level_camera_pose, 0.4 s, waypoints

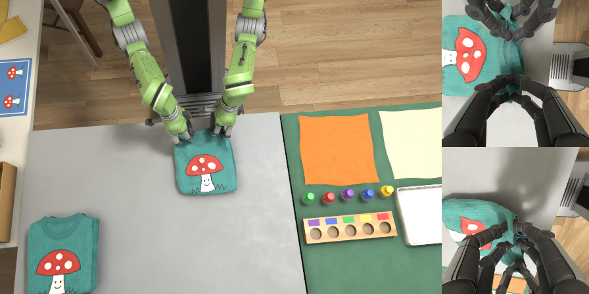R -117 1110 415, 22 97 -9, -12 12 99, 0, tips 18 -16 145, 18 0 145, -18 7 148, -18 -8 148. L -10 1110 435, -24 96 -15, -12 12 98, 0, tips 19 3 147, 18 -6 148, -18 -16 145, -18 0 145. Base. Camera 1179, 0 95 32, 100 0 0
R471777354522597491488512599000t500500500i500500500m500500500r500500500 L498778359476596485488512598000t500500500i500500500m500500500r500500500 B500500500

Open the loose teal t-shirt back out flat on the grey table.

R471776354522597490488513598000t500529484i500462468m500455464r500546463 L498776358476596485488512599000t500469478i500546463m500541475r500463469
